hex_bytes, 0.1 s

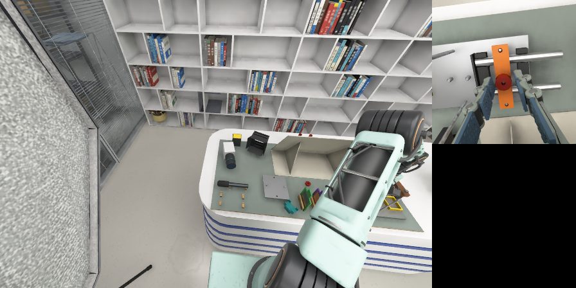R 652 702 362, 0 100 -1, -100 0 -5, 35. Base. Camera 786, 0 72 70, 100 0 0

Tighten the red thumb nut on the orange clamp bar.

8028018047FD800597BE8800800800
